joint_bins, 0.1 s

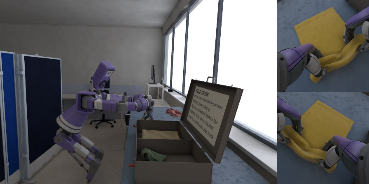R joints 122 26 -84 68 92 -83 44, 595 -71 36, -56 17 -81, 83 9 -55, 28, tips 15 25 125, 21 68 125, 4 69 126, -12 69 121. L joints 112 22 -65 67 77 -94 43, 596 66 36, -56 -17 -81, -83 9 56, 29, tips 15 -25 124, 21 -69 125, 4 -69 125, -13 -70 122. Torso joints 285. Base. Camera 475 -1727 543, 2 99 -12, 100 -2 3

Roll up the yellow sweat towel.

129 129 126 132 125 133 130 86 128 128 128 128 128 128 128 128 128 128 129 128 128 129 128 131 125 132 129 90 128 129 128 128 128 128 128 128 128 128 128 128 128 128 128 128
